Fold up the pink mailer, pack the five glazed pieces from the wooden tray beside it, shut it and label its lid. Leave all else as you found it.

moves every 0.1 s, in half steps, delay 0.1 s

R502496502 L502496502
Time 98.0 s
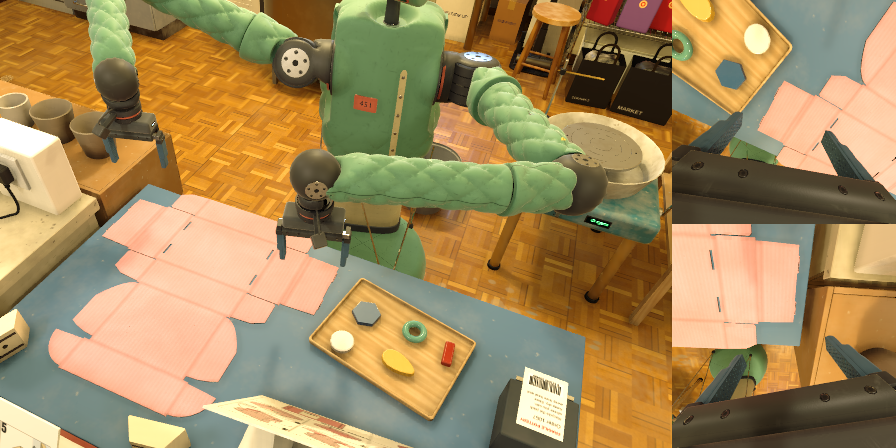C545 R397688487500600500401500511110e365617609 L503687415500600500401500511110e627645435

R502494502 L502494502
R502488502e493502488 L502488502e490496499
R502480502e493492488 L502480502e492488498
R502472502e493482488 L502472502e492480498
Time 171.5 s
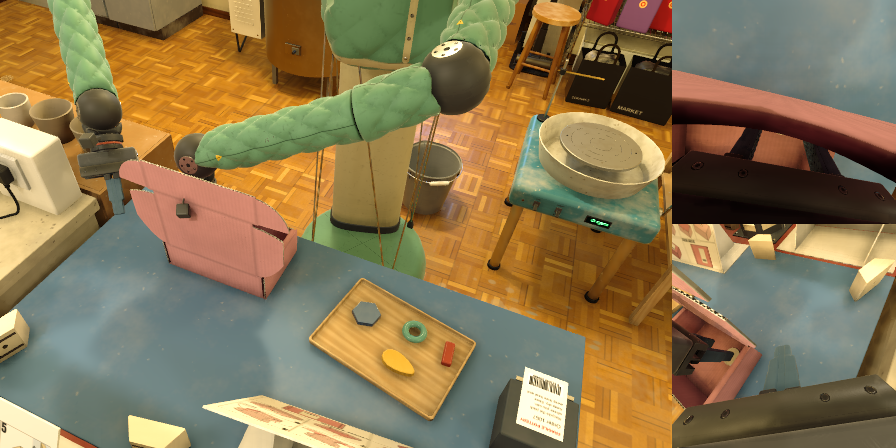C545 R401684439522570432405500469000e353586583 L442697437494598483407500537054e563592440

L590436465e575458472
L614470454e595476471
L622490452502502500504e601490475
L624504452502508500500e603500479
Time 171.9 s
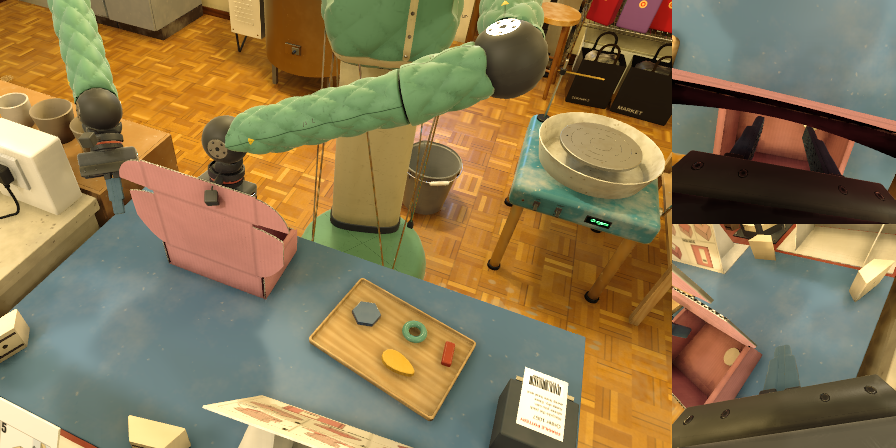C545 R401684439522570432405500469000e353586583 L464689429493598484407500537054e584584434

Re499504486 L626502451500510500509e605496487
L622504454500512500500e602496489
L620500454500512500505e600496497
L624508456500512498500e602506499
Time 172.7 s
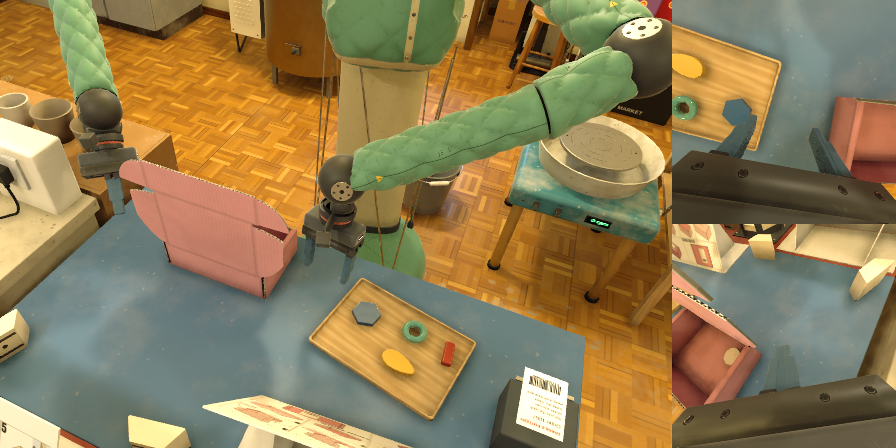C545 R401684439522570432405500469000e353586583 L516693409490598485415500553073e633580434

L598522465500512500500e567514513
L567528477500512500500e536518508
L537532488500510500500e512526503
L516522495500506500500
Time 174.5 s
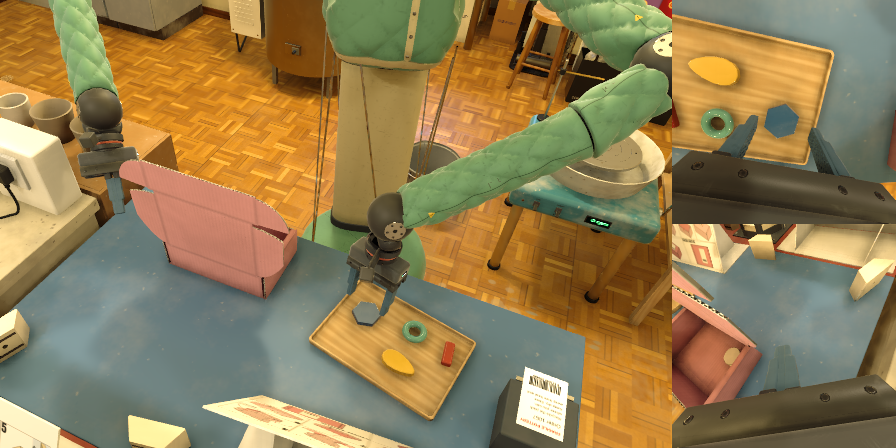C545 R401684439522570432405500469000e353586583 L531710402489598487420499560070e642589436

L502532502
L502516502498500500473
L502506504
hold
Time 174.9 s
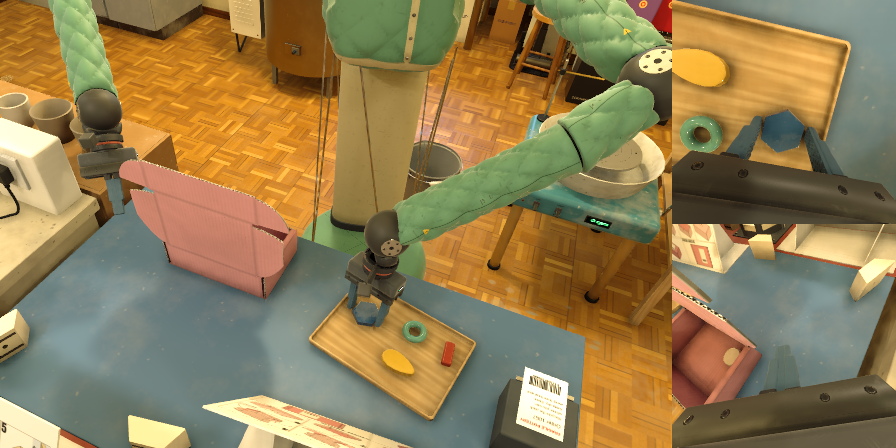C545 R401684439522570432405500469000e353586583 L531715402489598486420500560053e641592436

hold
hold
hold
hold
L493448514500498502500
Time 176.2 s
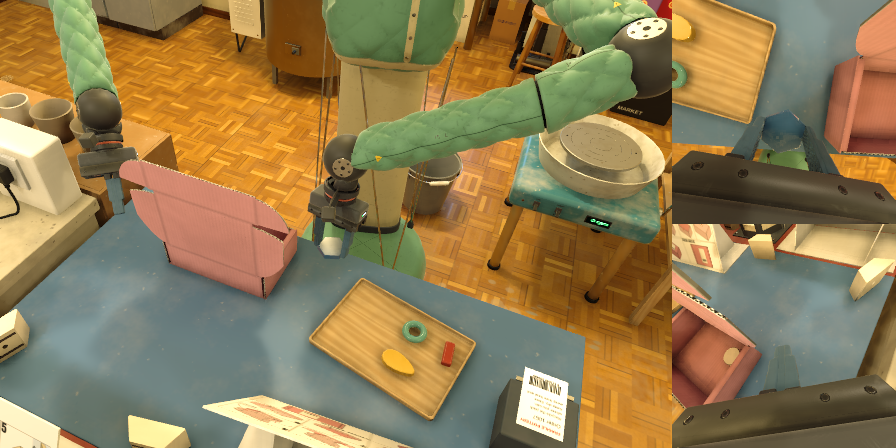C545 R401684439522570432405500469000e353586583 L507691431492598484412500548053e622580433

L383488558500488500500e372522497
Re499504486 L380492550498488502500e372528507
L378490550500488502500e370528511
L380488546500492502500e375522516
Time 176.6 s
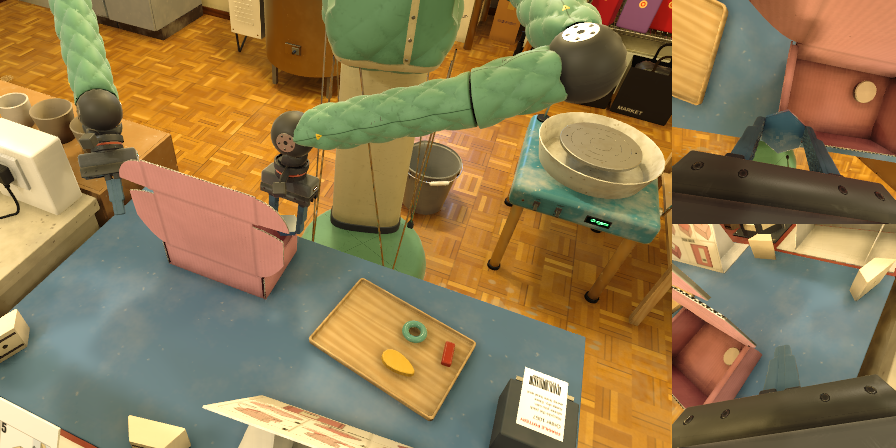C545 R401684439522570432405500469000e353586583 L478689444493598484408500539053e596583433

L382496548500496500500e375528522
Re499504486 L382508548e373538531
L394528542498498502500e388546534
L427566528e414564532
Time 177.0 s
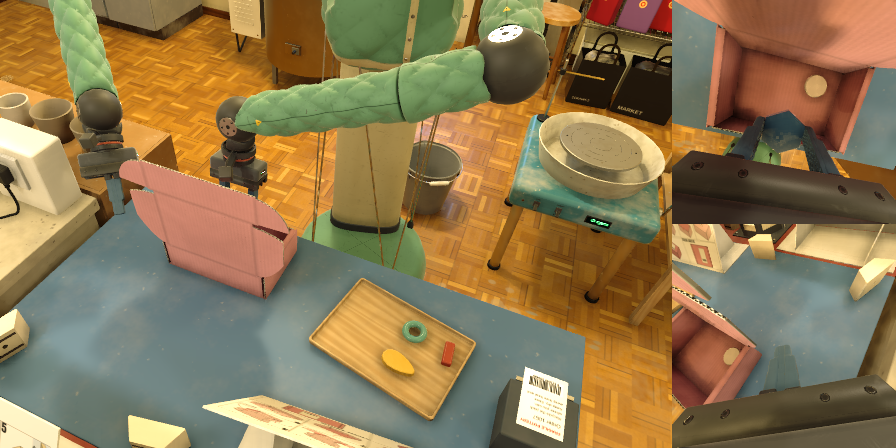C545 R401684439522570432405500469000e353586583 L452692453494599484407500536053e570589438

L469602514e447582527
L492600504e469578522
L502576502e479556517
L506550502
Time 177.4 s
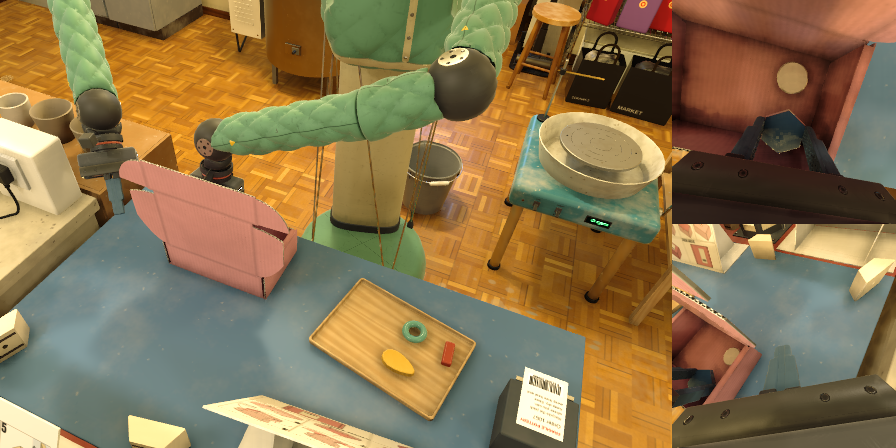C545 R401684439522570432405500469000e353586583 L447710455493598484407500536053e563602442

L504530502500500500510
L502510502500500500509
hold
hold
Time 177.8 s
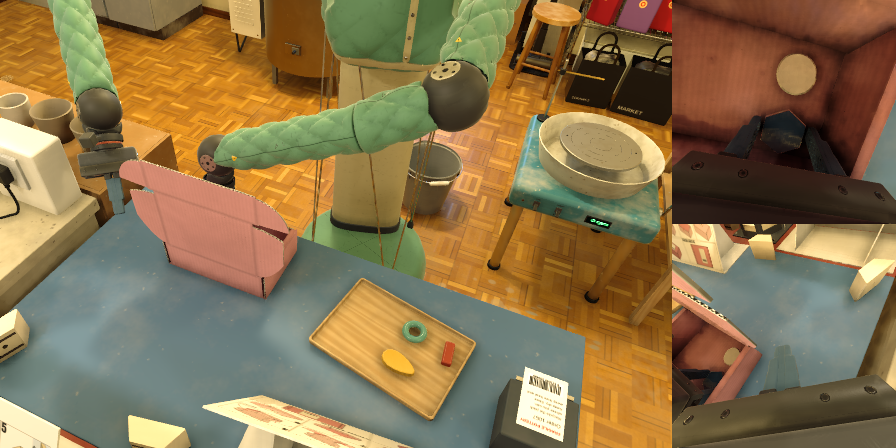C545 R401684439522570432405500469000e353586583 L447716455493598484407500536063e563605442

hold
hold
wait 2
L502464502
L504428502
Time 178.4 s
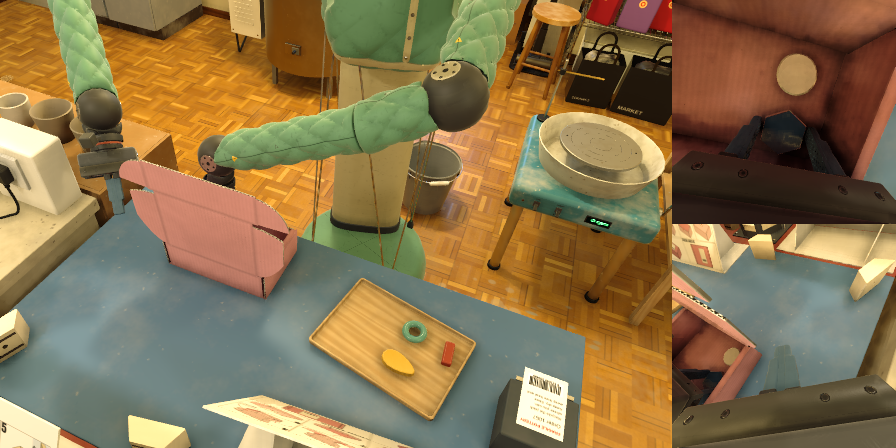C545 R401684439522570432405500469000e353586583 L447715455493598484407500536062e563604442

L510394497e509442488
L522382493e517432485
L557402481e551440477
L596438465e587460472
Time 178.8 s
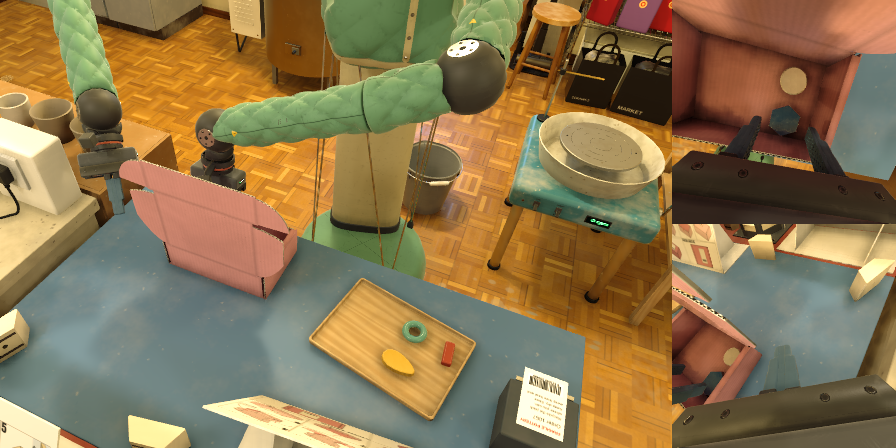C545 R401684439522570432405500469000e353586583 L450694454493598483407500536062e572589437

L624474456e605480473
L632494453e609488478
Re499504486 L630504455500488498500e605494485
L630504453500474498500e608494488
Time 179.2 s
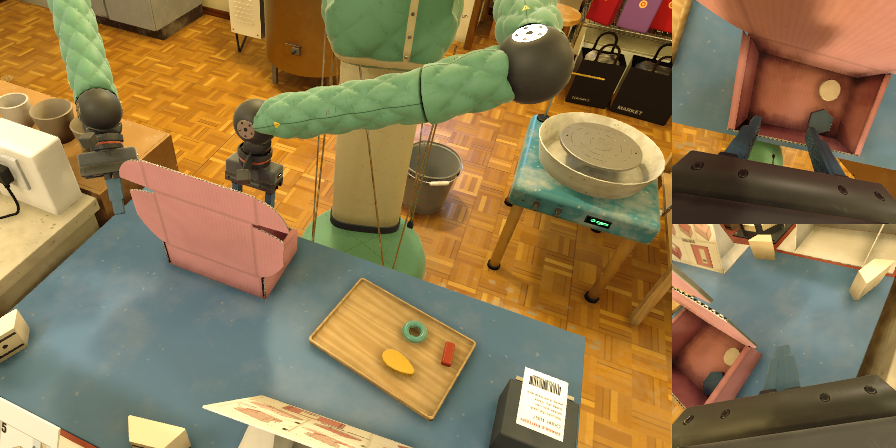C545 R401683439522570432405500469000e353585583 L476689445493598483406499535062e597583432

L628506453500466500500e604504495
L629500445500460500497e608498498
Re499506484 L623506434502458500500e598506503
L610506416500456498500e582506506
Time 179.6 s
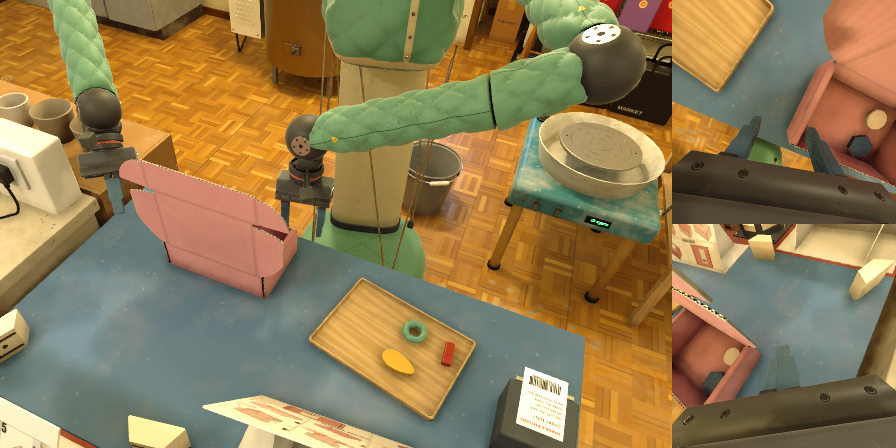C545 R401684439522570432405500469000e353587584 L507691432498598483400499506059e622583433

L589504401500458498500e560506507
L578510390500458500500e550518507
L572506382500458500500e536514506
L572508382500456500500e524520505
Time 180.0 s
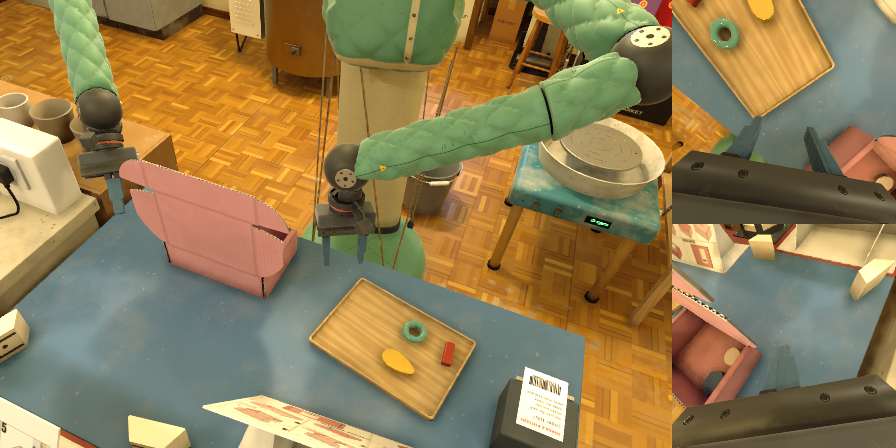C545 R401684439522570432405500469000e353586583 L522692412503598483402500478059e636584435

L572506384498458500497e522516505
L570506388498458500500e512520503
L565508397498458500500e498524500
L557514409500458500500
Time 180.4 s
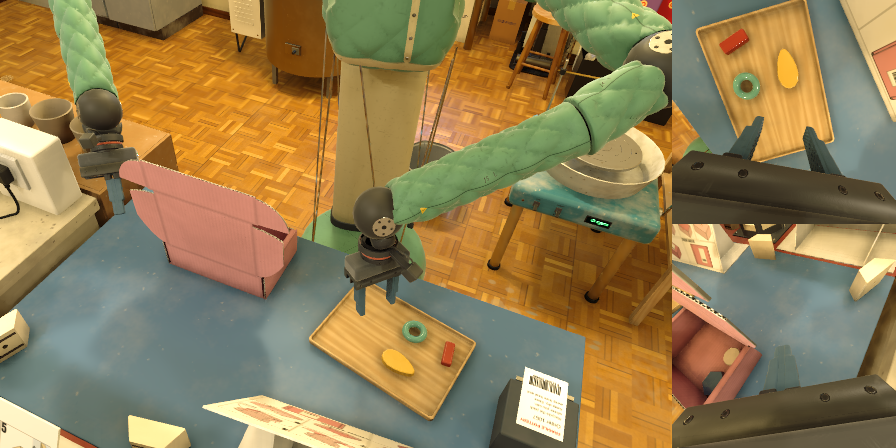C545 R401684439522570432405500469000e353586583 L540695384509598486417500445056e641586436

L539522438500460500500
L524528465498462500500
L509518488498476498500
L504506498
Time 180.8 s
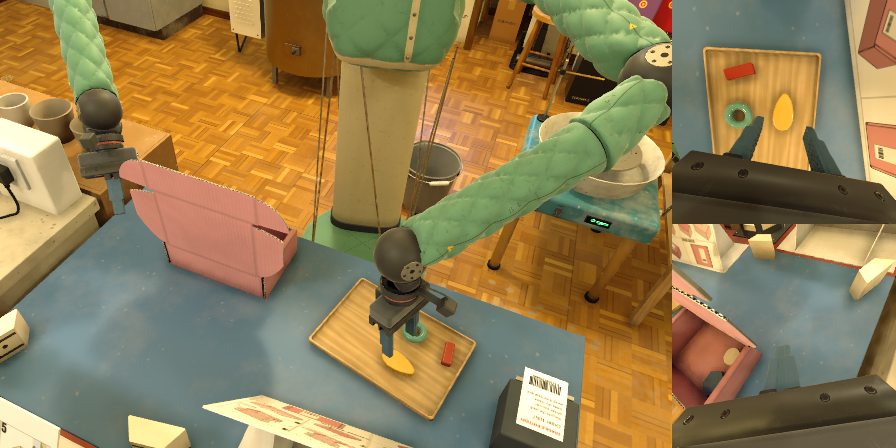C545 R401684439522570432405500469000e353586583 L545700375513598488433500426056e640592436

hold
hold
L508528502500484502500e478524497
L512558499500472502500
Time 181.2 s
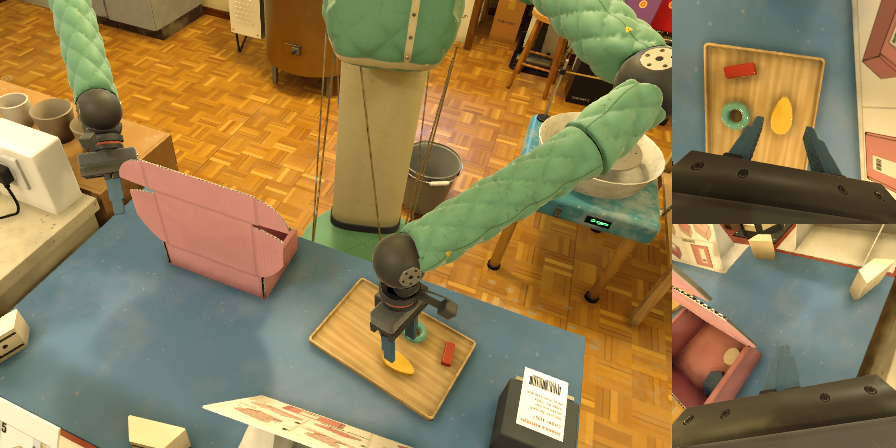C545 R401684439522570432405500469000e353586583 L545701375514598488435500424056e639592436

L510566499500478500500
L502548500
L500532504
L500516504498500500470
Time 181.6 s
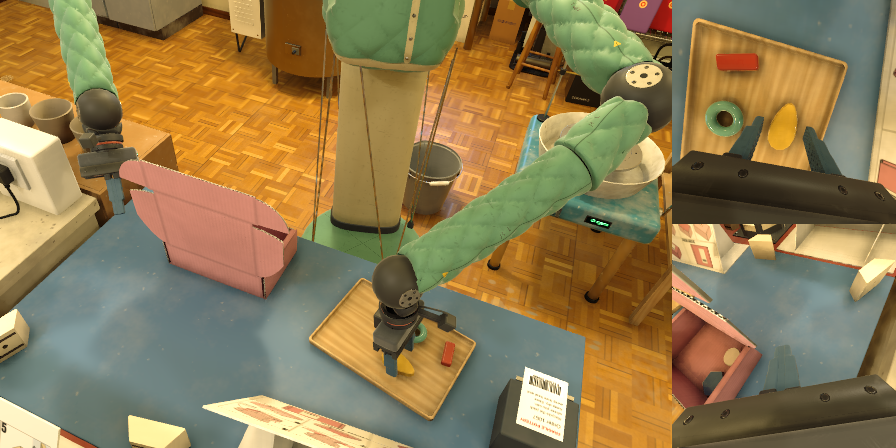C545 R401684439522570432405500469000e353586584 L547714374515598491445500416056e636600436

L502506502
hold
hold
hold
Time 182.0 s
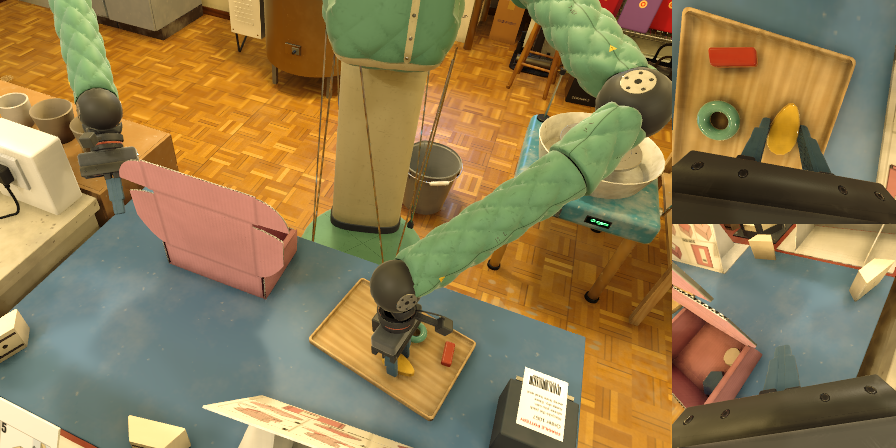C545 R401684439522570432405500469000e353586584 L546715375515598490445500416038e636601436

hold
hold
L493448510500514500500e496474496
L479404523500530500500e502444494
L454402548500546500500e492442492
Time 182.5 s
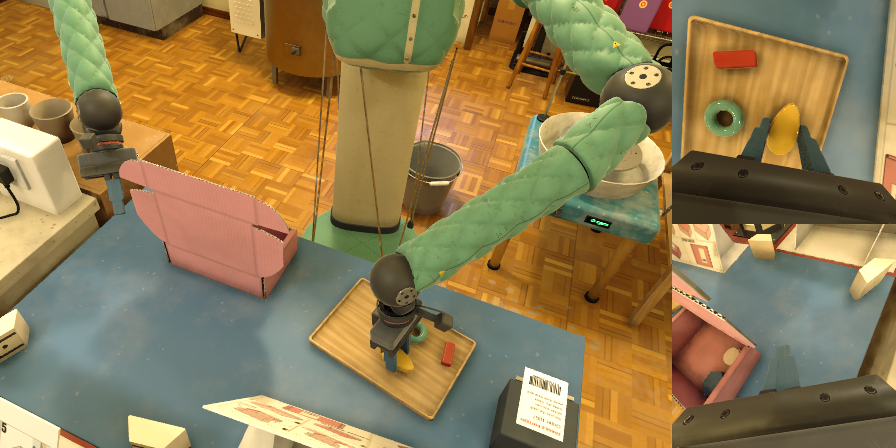C545 R401684439522570432405500469000e353586583 L544706376514598488437500423038e638594436

L434436574500558500500e478468493
L420462584500562500500e464484492
L414472589502562500500e451486490
L413478593502562500500e445490491
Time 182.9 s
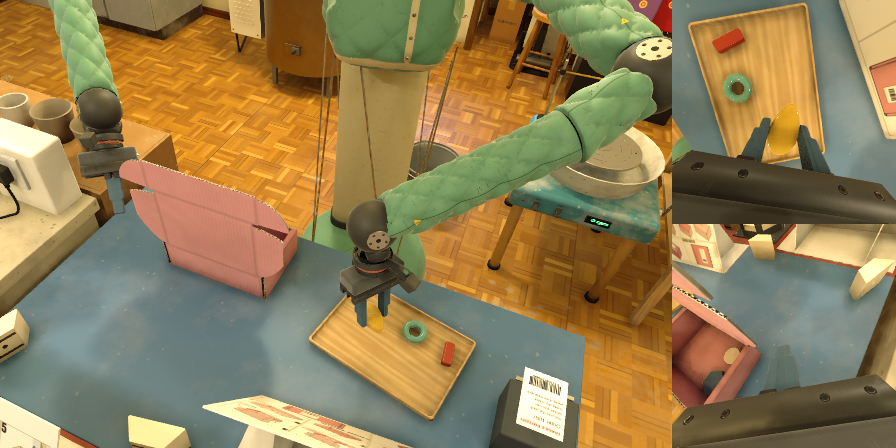C545 R401684439522570432405500469000e353587584 L525696395507598484407500463038e633587434

L415476591500562500500e448496493
L415476591500562500500e442498493
L414478587500560502500e436496493
L402480579500562502500e422498494
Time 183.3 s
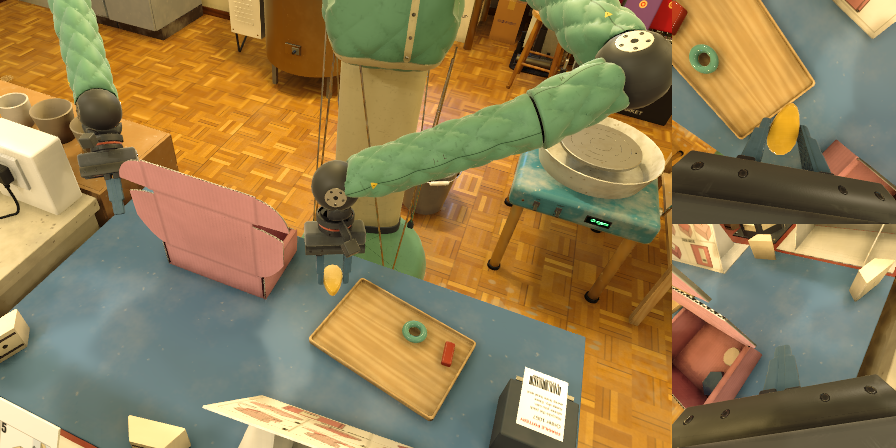C545 R401684439522570432405500469000e353586583 L508692411500598482400500502038e623583433

L393484570502560500500e408504495
Re499504484 L387484556502544500500e396508499
L388490546500526500500e390516504
L388502540e386526510
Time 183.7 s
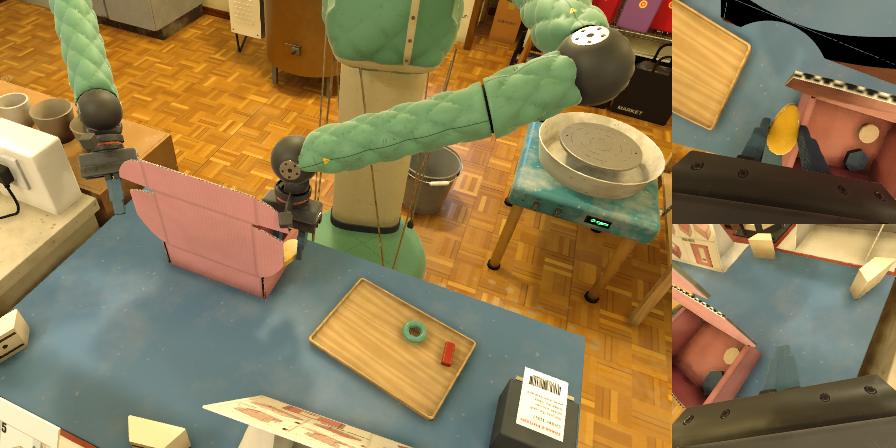C545 R401684439522570432405500469000e353586583 L483689423494598484406500535038e603583432

Re499504482 L404534537e393550514
L435568525e415564516
Re499514490 L471602514e445582517
L492594502e465570514
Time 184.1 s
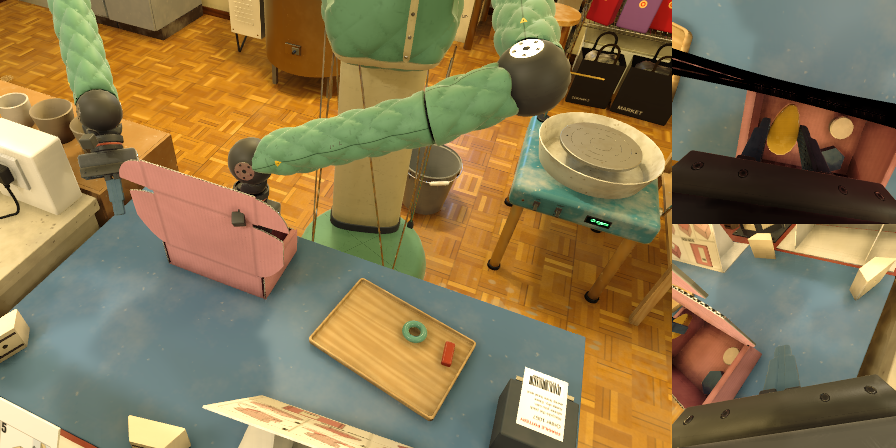C545 R401684439522570432405500469000e353586583 L468706428494599484407500536038e587594434

L502576502e477564513
L504548502e483544511
L504528502500500500510e484530509
L504512504500500500509e486518505
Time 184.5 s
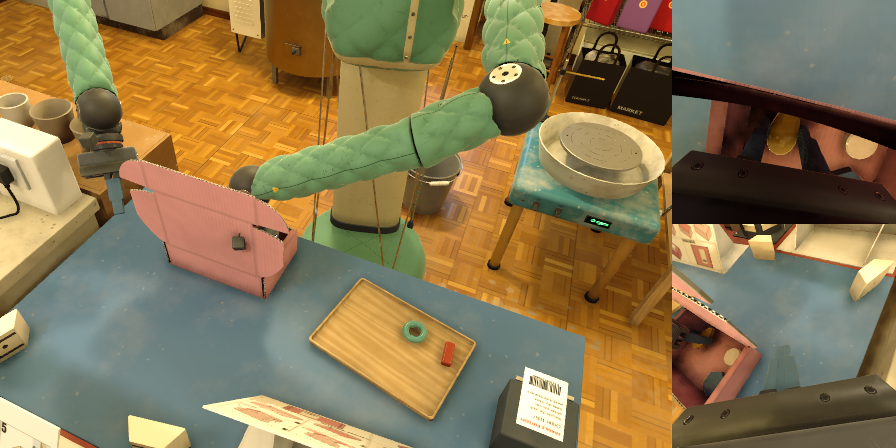C545 R401684439522570432405500469000e353586583 L468716428494599484407500536038e584602436

hold
hold
L502498500
hold
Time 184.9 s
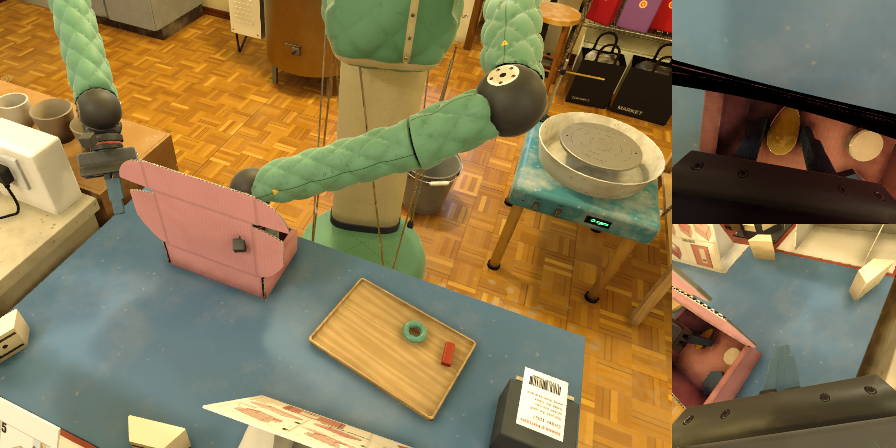C545 R401684439522570432405500469000e353586583 L468716428494598484407500536047e584602436

hold
hold
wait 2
L502464502
L504428502
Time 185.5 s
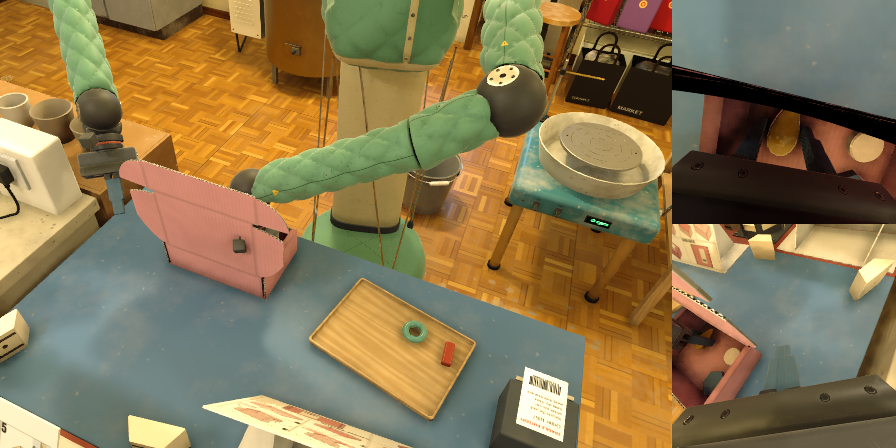C545 R401684439522570432405500469000e353587583 L468712428494598484407500536047e585601436

L508396500e510446491
L518384497e520434491
Re499502484 L549404485e547444488
L589438471e579464488
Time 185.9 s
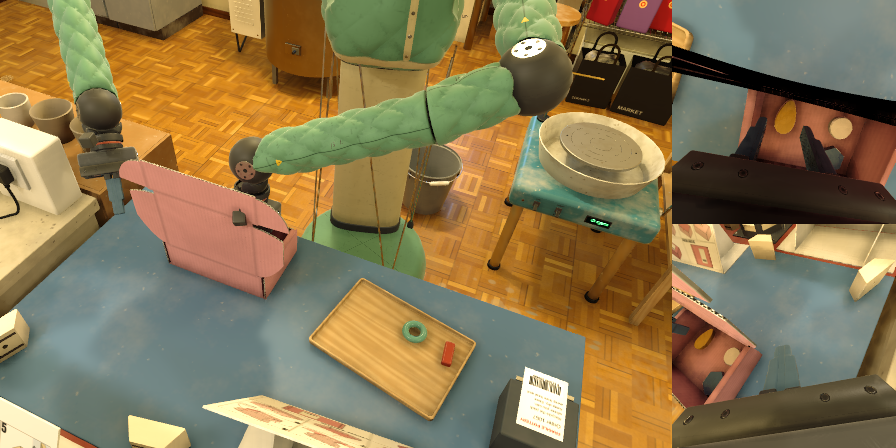C545 R401684439522570432405500469000e353585583 L475691426494598483407500536047e593587433

L612476464e596482489
Re499506486 L622492458500500500504e598488495
L620510462e594500499
Re499496482 L618504456500500500508e594496503
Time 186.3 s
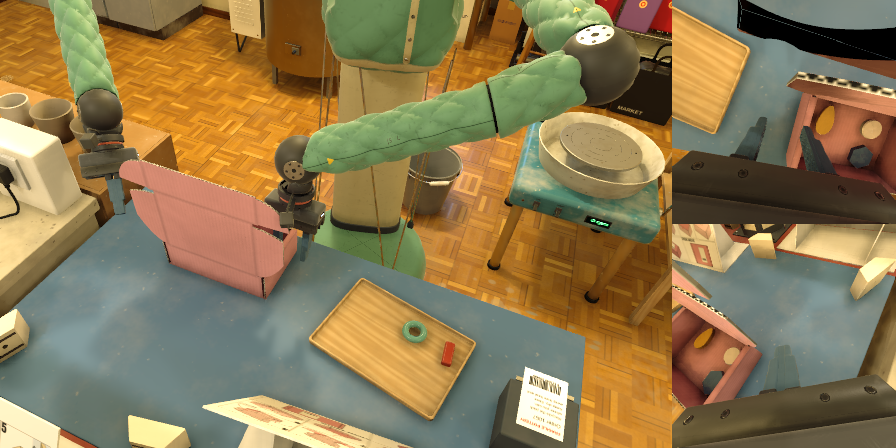C545 R401684439522570432405500469000e353587584 L501690417493598483407500536055e617582432

L618510454e590502507
L619506448500500500505e591504511
L614510450e583510514
L615508446500500500504e585506518
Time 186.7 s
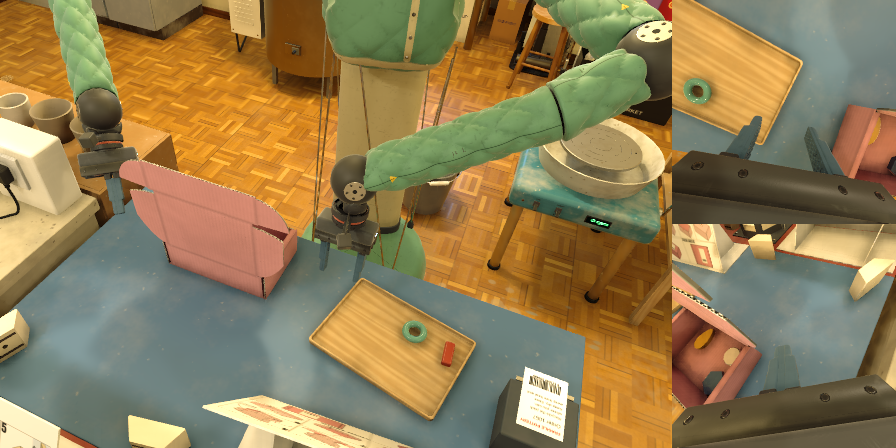C545 R401684439522570432405500469000e353586583 L523692408493598484407500536060e639581435

L615506444e581502520
L617508446e577502522
L608512450e565506521
L592516457e549512518
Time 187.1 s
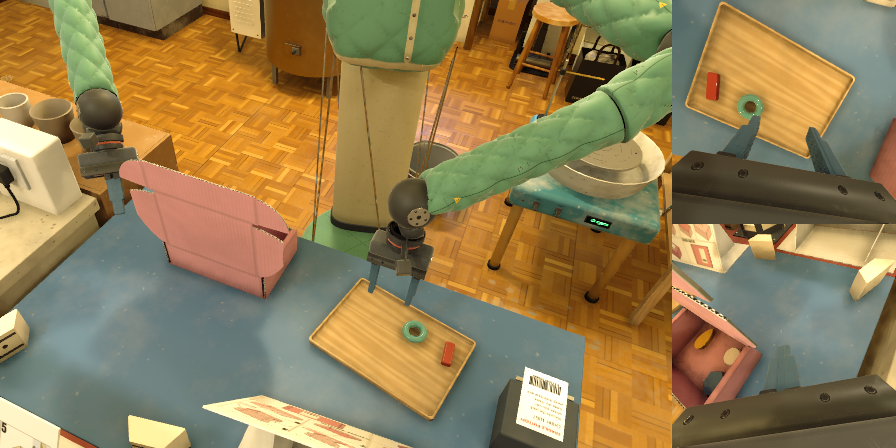C545 R401684439522570432405500469000e353586583 L547695397493598484407499536064e657580441

L563524473
L539528484
L518520493
hold
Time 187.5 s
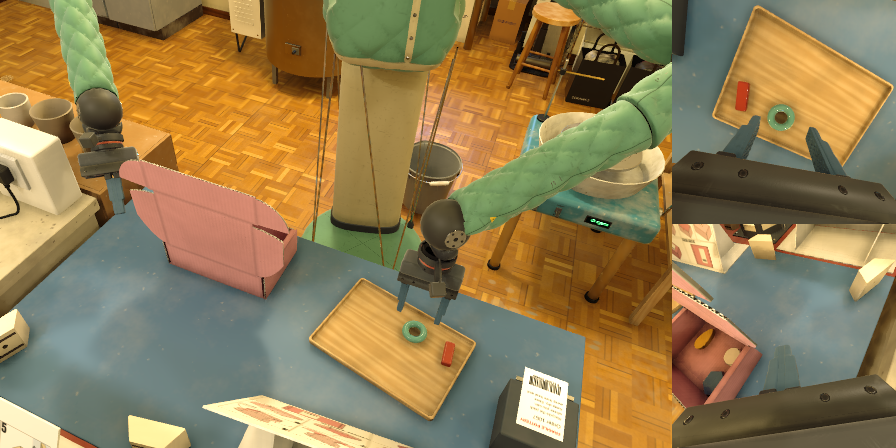C545 R401684439522570432405500469000e353586583 L556700392493598484407499537064e663583443

hold
hold
L502528502500500500503
L502558500e469542490
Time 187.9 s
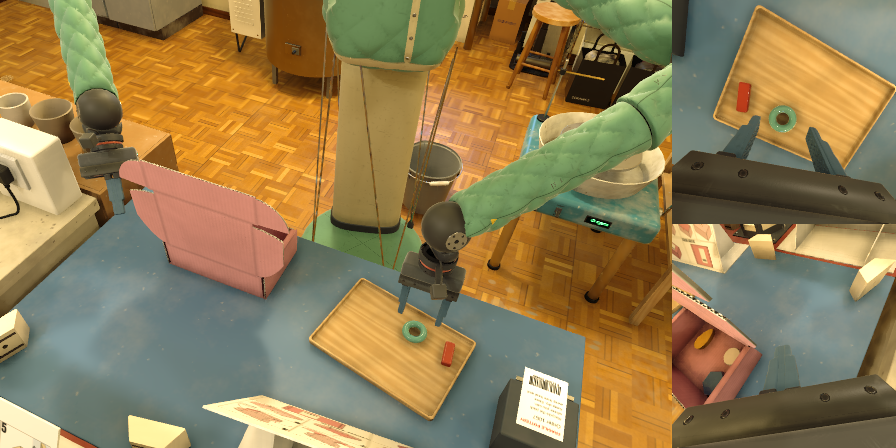C545 R401684439522570432405500469000e353586583 L556702392493598484407500536064e662585443

L502566500e472544491
L502548500498500500500e476536493
L504534502e482526495
L502518502498500500472
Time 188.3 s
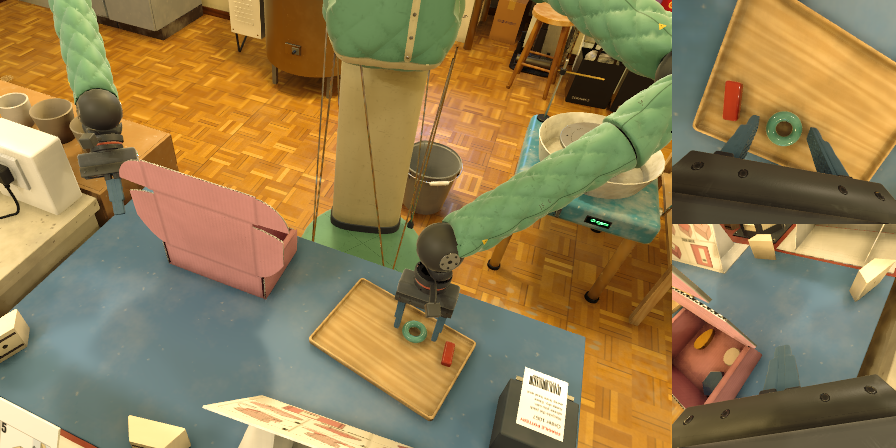C545 R401684439522570432405500469000e353586583 L556714392494598484407500536067e659591442

L502504504
L502498504500500500500
L502498502
hold
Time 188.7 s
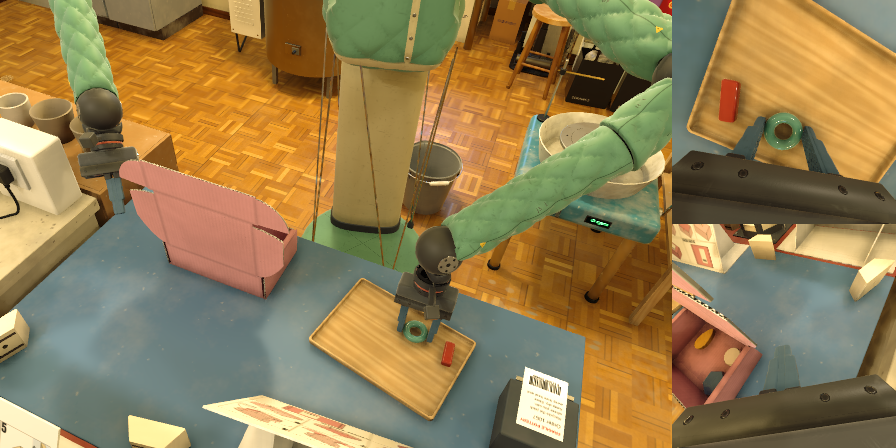C545 R401684439522570432405500469000e353586583 L556715392494598483407500536052e659592442

hold
L491448511
L477404525e502454498
L452406549e482456491
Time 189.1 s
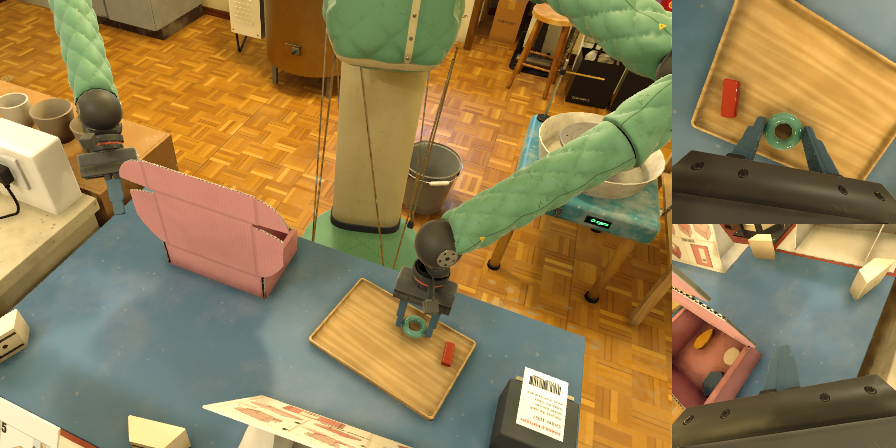C545 R401684439522570432405500469000e353586583 L554706394493598483407500536052e660587442

L428438572e453476482
L414464585e435492477
L408472587e431498478
L412478585e423502478
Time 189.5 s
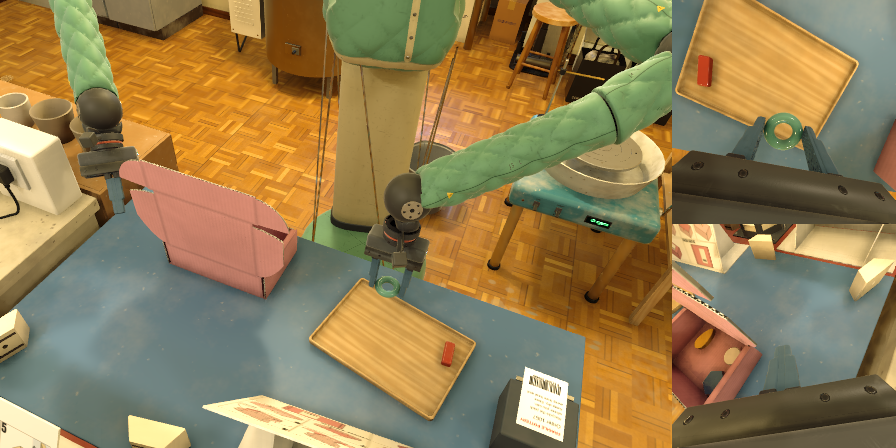C545 R401684439522570432405500469000e353586583 L536696410494598483407500536052e650582438

L410476587e417502478
L410478587e413506480
L406478589e409510483
L400478579e399514485
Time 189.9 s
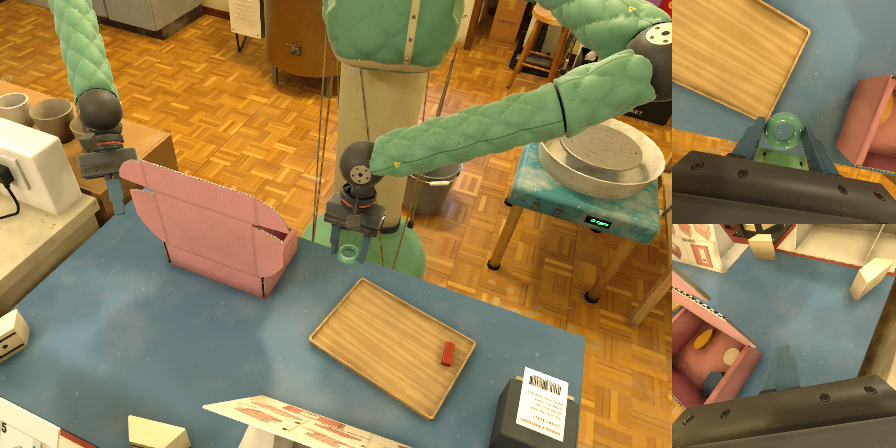C545 R401684439522570432405500469000e353587584 L516692428494598483407500536052e633582434

Re499500482 L395484567e389514488
L389488554e379516492
L386492548e378524498
L386502542500500502500e378528504
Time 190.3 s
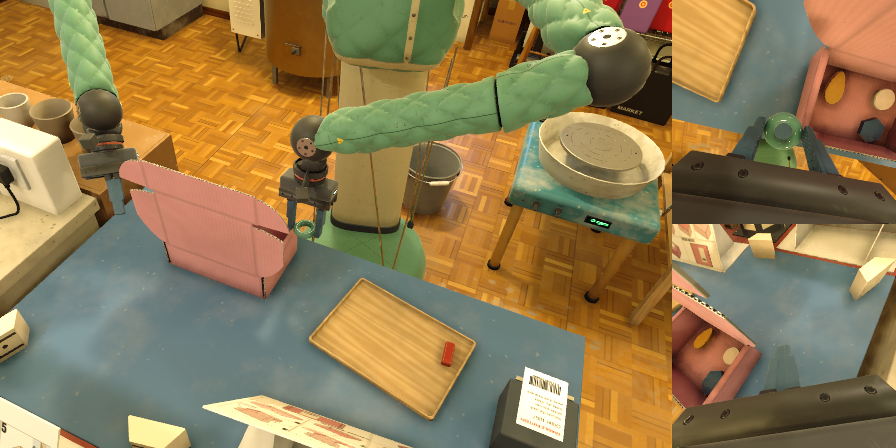C545 R401684439522570432405500469000e353586583 L491689440494598484407501536052e609584432

L398528539e384544510
L431568526e413560513
L469598514e443580515
L492598504e465578514
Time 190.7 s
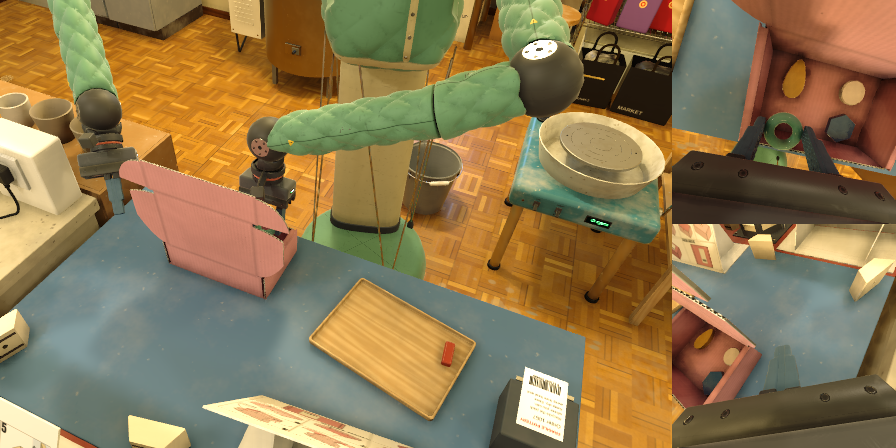C545 R401684439522570432405500469000e353586583 L475703445494599484407500536052e592595434

L504574500e479560511
L506550502e482542509
L502526502500500500510
L502512502500500500509
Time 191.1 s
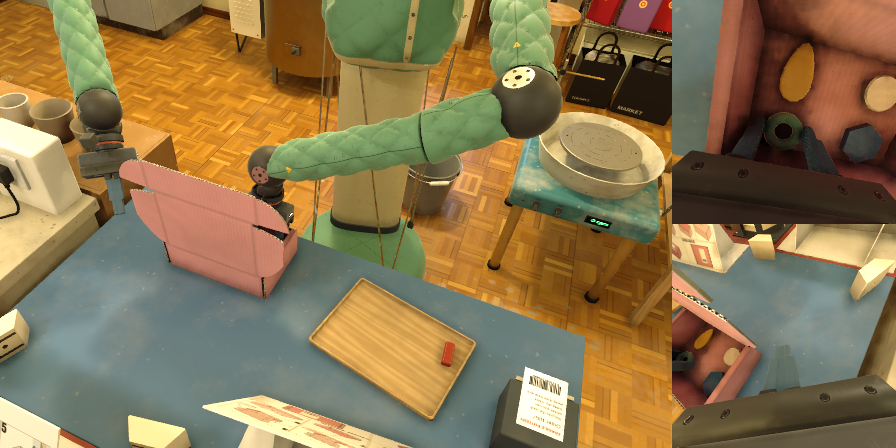C545 R401684439522570432405500469000e353586583 L475715445494598484407500536052e589603435

hold
hold
hold
hold
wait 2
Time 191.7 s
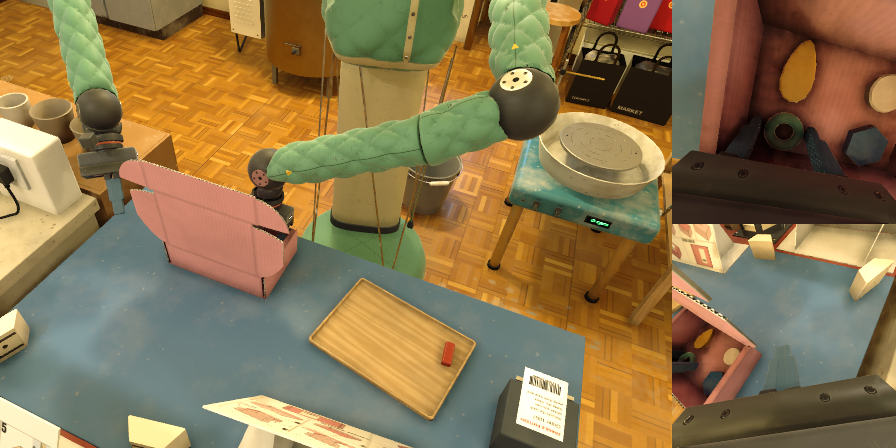C545 R401684439522570432405500469000e353586583 L475716445493598484407500536061e590603435

L502464502
L502428502e502464494
L508394500e511436489
L522380497e527428489
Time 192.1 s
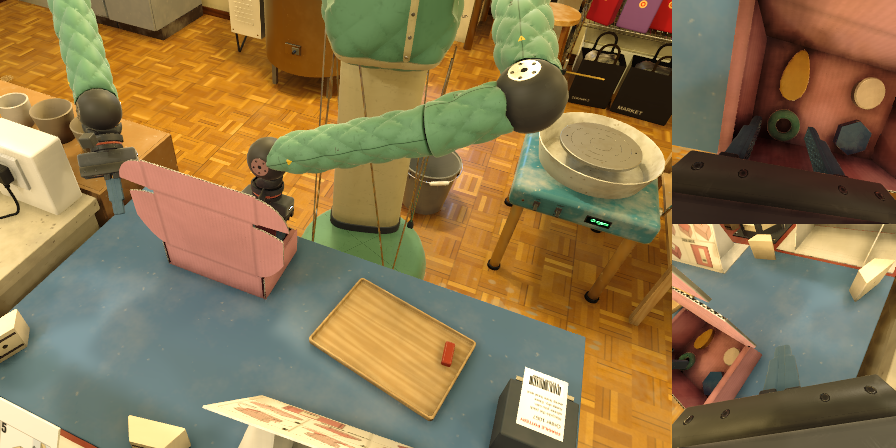C545 R401684439522570432405500469000e353586583 L476699445493598484407500536061e592595434

L561402481e560440489
L601446469e590464491
L626478457e614476494
L632498453500500500496e614490502
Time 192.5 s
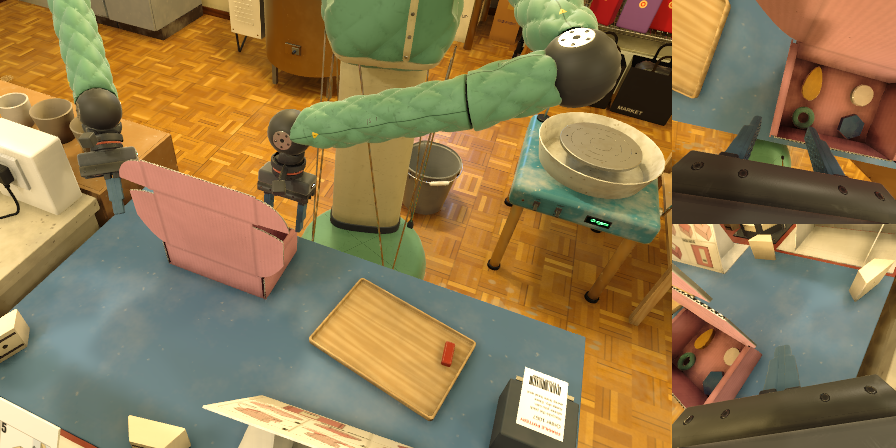C545 R401684439522570432405500469000e353586583 L493689439493598483407500536061e612583432

Re499502484 L627506445e610496506
L621506434500498500490e605492511
L614512424e593500513
L604502415500496500493e585496518
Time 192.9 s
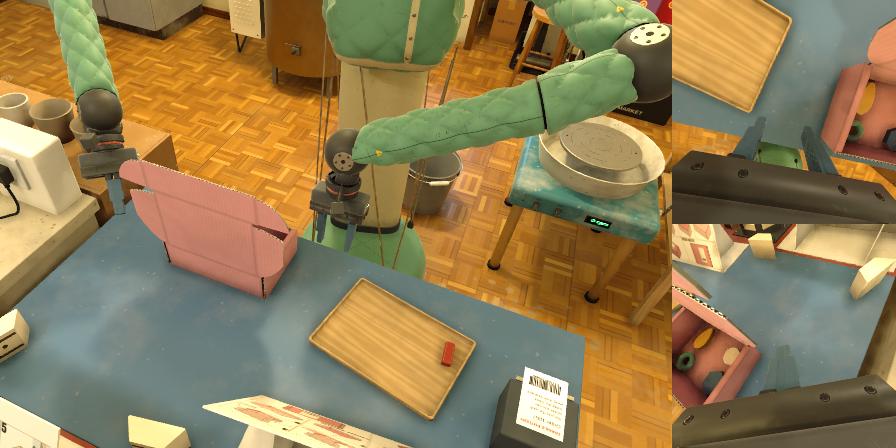C545 R401684439522570432405500469000e353586583 L522691423493598483407499535044e637581435

L604506411e577502518
L603506409500498498493e571502518
L603506409500496500500e565504519
L600504411500496500493e557506519
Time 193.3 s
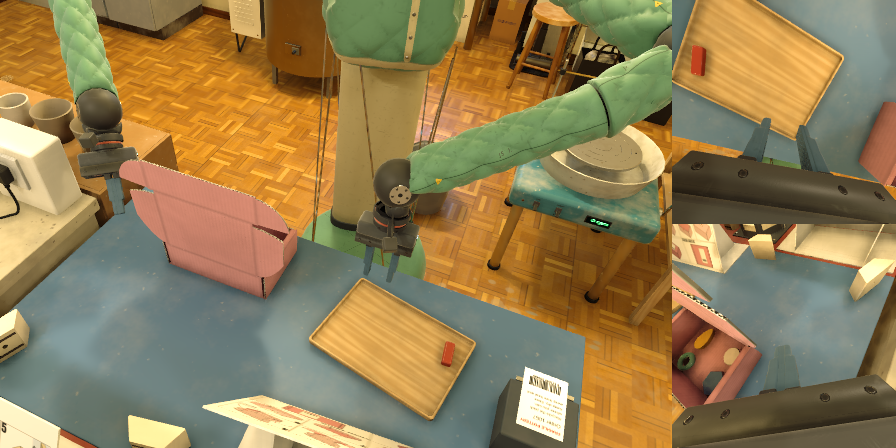C545 R401684439522570432405500469000e353586583 L541693406494598484406499533037e655580440

L603504407e553506519
L600506413498498500500e543508516
L592508419498496500500e535510514
L582512428e525518511
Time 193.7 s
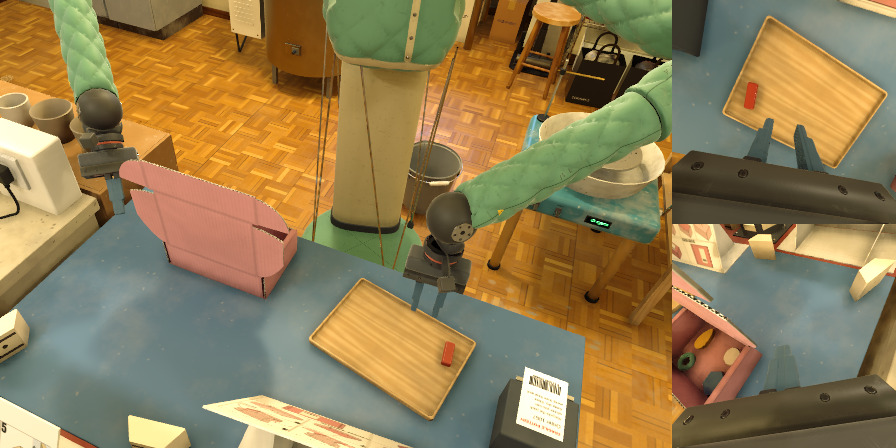C545 R401684439522570432405500469000e353586583 L565695385494598483405499531030e667580445

L556522451500498500500e504524502
L535528472
L515520489498498500500
L506504498498498500500
